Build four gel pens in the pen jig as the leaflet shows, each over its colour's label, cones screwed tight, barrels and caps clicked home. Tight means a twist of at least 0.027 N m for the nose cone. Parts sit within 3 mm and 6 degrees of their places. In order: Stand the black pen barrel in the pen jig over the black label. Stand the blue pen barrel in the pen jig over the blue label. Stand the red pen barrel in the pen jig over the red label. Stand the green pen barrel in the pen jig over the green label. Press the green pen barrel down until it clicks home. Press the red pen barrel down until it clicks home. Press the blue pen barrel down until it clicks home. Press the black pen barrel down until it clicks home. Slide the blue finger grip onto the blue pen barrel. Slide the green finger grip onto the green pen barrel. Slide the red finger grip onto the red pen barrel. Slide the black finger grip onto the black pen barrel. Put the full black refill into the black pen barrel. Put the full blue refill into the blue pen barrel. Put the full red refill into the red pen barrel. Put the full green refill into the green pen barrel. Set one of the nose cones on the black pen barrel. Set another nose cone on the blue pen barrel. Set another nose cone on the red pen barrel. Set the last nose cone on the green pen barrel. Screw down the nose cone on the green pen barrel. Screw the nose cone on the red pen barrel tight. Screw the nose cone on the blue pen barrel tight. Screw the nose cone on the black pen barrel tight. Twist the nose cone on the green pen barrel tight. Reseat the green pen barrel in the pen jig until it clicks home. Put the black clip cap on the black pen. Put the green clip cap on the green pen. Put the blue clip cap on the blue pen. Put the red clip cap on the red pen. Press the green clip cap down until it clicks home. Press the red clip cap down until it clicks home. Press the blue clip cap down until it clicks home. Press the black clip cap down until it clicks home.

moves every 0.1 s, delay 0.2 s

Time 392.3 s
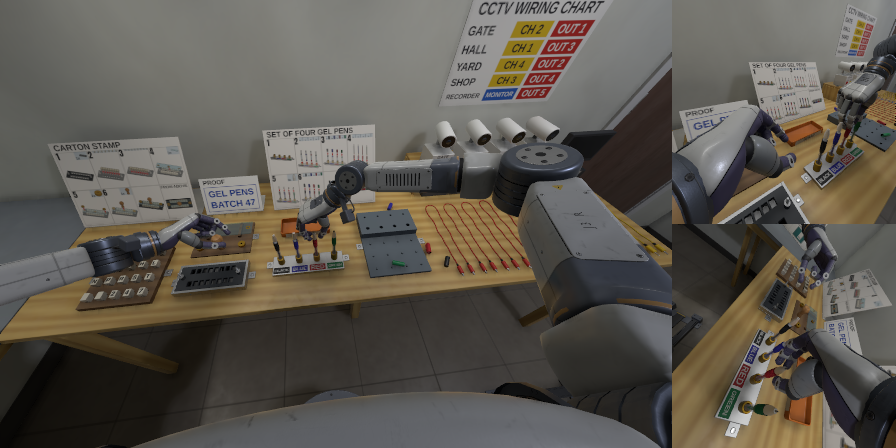C549 R484634351500600500401500483017t515531625i524562625m506563625r490540566l479539559e578568322 L424625342572568511486530406010t515471624i515436625m507456574r490460566l479461560e361558250 E493549

R498500501500443500500
R498500500500443499500
R498499500501442499500e434493502
R499499500501442499500
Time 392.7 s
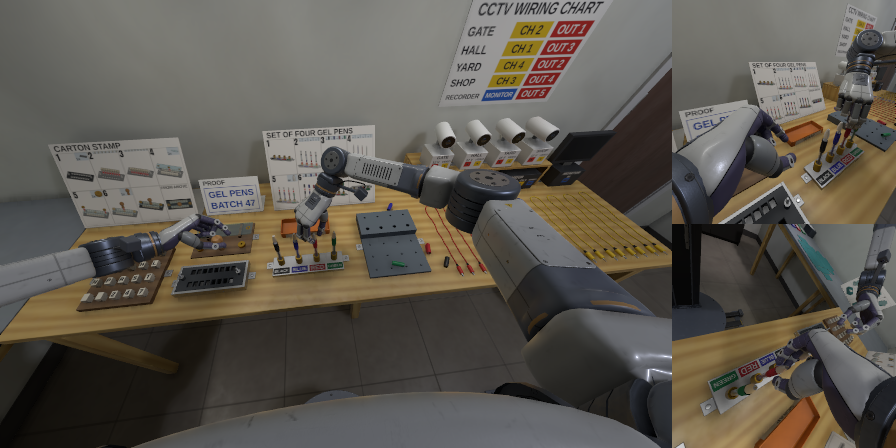C549 R484634351499600500432499426017t515531625i524562625m506563625r490540566l479539559e565574323 L424625342572568511486530406010t515471624i515436625m507456574r490460566l479461560e361558249 E493549

R499499500501442499500
R499499500501442499500
R499499501501453498500
R500499501501474498500
